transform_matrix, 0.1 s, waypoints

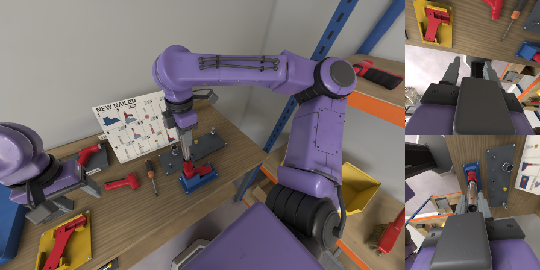R 385 -162 305, 0 0 -100, 100 -5 0, 26. L 399 142 252, 2 1 -100, -6 -100 -1, 56. Base. Head -34 46. Camera 117 -46 622, 57 -39 -72, -57 -82 0
right matrix: 0.047 0.999 0.005 0.385 0.999 -0.047 0.001 -0.162 0.001 0.005 -1.000 0.305; gripper: 0.026
left matrix: 0.998 -0.055 0.017 0.399 -0.055 -0.998 0.010 0.142 0.017 -0.011 -1.000 0.252; gripper: 0.056
base: 0.000 0.000 0.000
head: -0.601 0.803

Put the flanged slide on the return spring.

right matrix: 0.048 0.999 0.004 0.385 0.999 -0.048 0.001 -0.161 0.001 0.004 -1.000 0.298; gripper: 0.000
left matrix: 0.998 -0.056 0.021 0.399 -0.056 -0.998 0.004 0.142 0.020 -0.005 -1.000 0.252
base: 0.000 0.000 -0.001
head: -0.588 0.789
